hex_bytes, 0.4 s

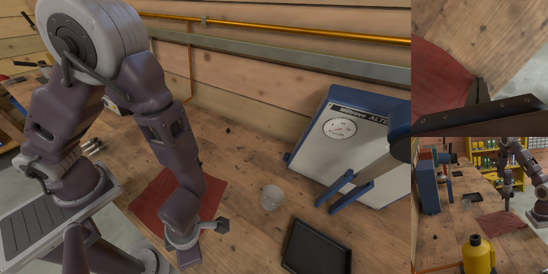R -45 518 99, 0 100 0, 29 0 -96, 2. Camera 531, 0 69 73, 100 0 0

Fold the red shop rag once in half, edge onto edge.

7FD7D6801800800800F93
